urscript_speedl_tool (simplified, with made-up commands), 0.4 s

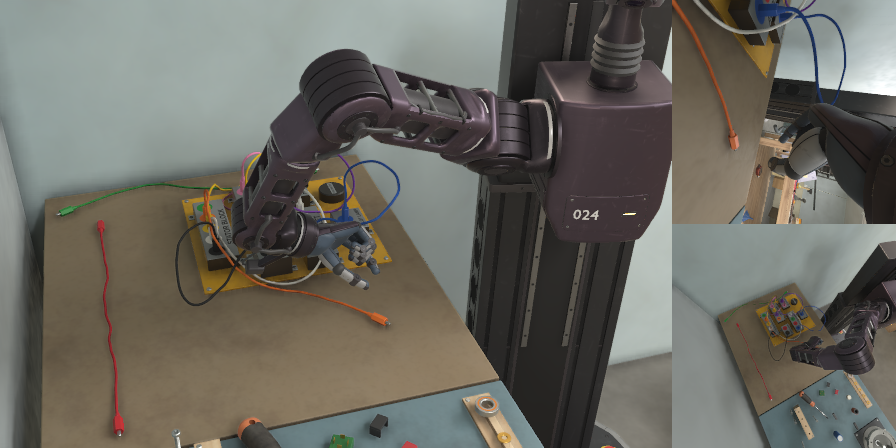R 40 746 1003, 70 65 -31, 45 -5 89, 13, tips 12 21 104, 13 58 105, 5 37 62, -8 34 55, -18 33 50. Base. Camera 829, -1 55 84, 100 1 0

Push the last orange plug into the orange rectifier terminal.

speedl(in_tool([0.036, 0.007, 0.053, 0.30, -0.12, 0.25]), a=5)
rq_move(213)
set_thumb([0.000, 0.000, 0.000])
set_index([0.000, 0.000, 0.000])
set_middle([0.000, 0.000, 0.000])
set_ring([0.000, 0.000, 0.000])
set_little([0.000, 0.000, 0.000])
set_base([0.000, 0.000, 0.000])
